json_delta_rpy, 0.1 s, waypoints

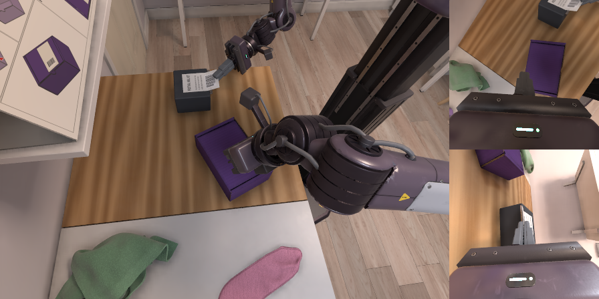R 288 -266 87, 92 28 -26, 30 -11 95, 0. L 410 44 199, 24 -48 -85, -97 -16 -18, 0. Base. Camera 548 241 668, -24 -40 -88, -89 46 4

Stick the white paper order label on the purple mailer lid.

{"right": {"position": {"x": -0.8, "y": 0.7, "z": -3.9}, "rotation": {"roll": 0.3, "pitch": 1.0, "yaw": 0.4}}, "left": {"position": {"x": -0.2, "y": 0.0, "z": -0.5}, "rotation": {"roll": -0.1, "pitch": -0.1, "yaw": -0.4}}, "base": {"forward": 0.2, "left": 0.1, "turn_left": 0.0}}
